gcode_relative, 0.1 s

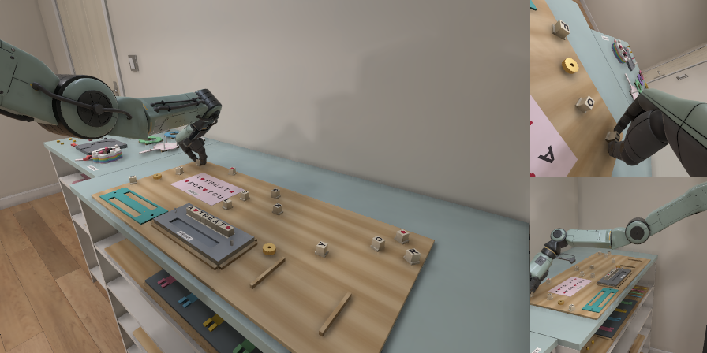R 235 773 893, 14 41 -90, -88 47 8, 6, tips 20 38 149, 21 73 151, 8 53 89, -13 48 79. Base. Camera 558 -117 1220, -9 91 -40, 100 10 -1

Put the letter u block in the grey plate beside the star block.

G91 G1 X0.0 Y0.0 Z0.0 A0.0 B0.0 C0.0 S2.7
M100 (thumb) 0.0 -2.1 0.1
M100 (index) -0.9 3.2 0.1
